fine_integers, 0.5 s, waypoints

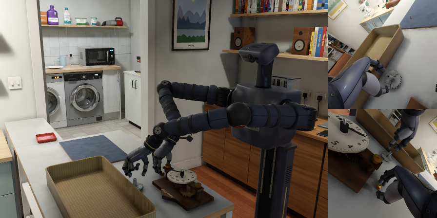R 496 -177 23, 0 0 -100, 99 11 0, 21, tips 15 27 124, 24 65 125, 7 62 126, -10 40 66, -21 39 59. L 662 -127 75, 0 0 -100, -86 51 0, 41, tips 15 -19 124, 24 -75 126, 7 -74 125, -10 -41 66, -22 -39 60. Base. Camera 1219 915 666, -54 -81 -25, -83 55 1
49598,-17654,2268,20927,23397,-19,2115,1518,2734,12410,2354,6476,12520,672,6222,12561,-959,4040,6611,-2143,3911,5941,66240,-12745,7502,15520,-27277,28,4057,1522,-1892,12422,2392,-7464,12558,657,-7434,12500,-1018,-4057,6623,-2166,-3878,5954,0,0,0

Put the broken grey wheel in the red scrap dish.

49599,-17635,1382,20919,23389,-5,554,1525,3433,12419,2359,5603,12526,674,5184,12499,-961,4048,6608,-2057,3790,5762,66453,-13740,7535,15502,-27314,100,4135,1548,-1822,12392,2394,-7459,12560,655,-7474,12496,-1028,-4061,6548,-2140,-3872,5956,-4,0,2
